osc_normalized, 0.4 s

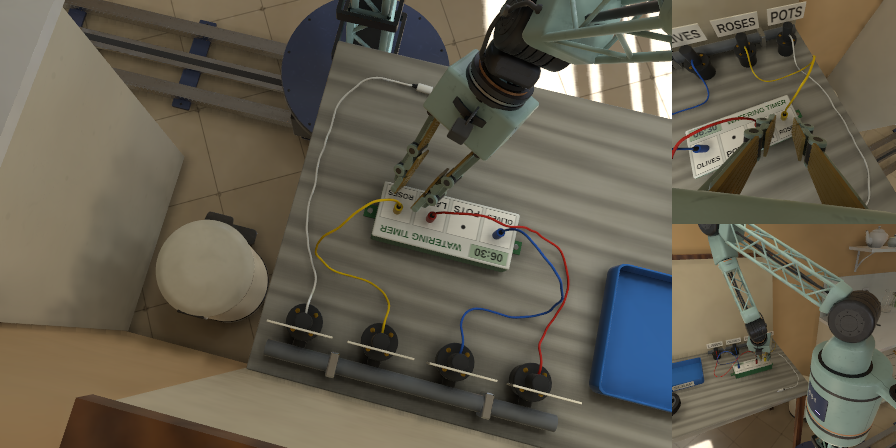R 173 -503 97, -25 -43 -87, -86 50 0, 34. Base. Camera 114 -778 1036, -5 19 -98, 97 25 0

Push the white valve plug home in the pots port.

[-0.014, 0.128, 0.106, 0.168, -0.025, -0.136, 0.62, 0.000, 0.000, 0.000]
